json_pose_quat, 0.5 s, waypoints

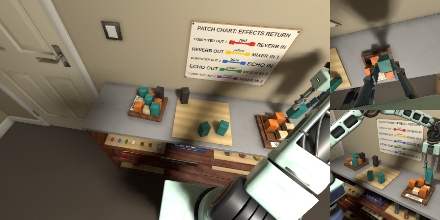R 522 -398 1007, 0 0 -100, 6 -100 0, 39. Base. Camera -8 147 1569, 58 10 -81, 16 -99 0
{"arm": {"position": [0.522, -0.398, 1.007], "rotation": [0.002, -1.000, -0.031, 0.002], "gripper": 0.039}, "base": [0.000, 0.000, 0.000]}

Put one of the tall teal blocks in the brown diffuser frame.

{"arm": {"position": [0.521, -0.398, 0.953], "gripper": 0.030}}
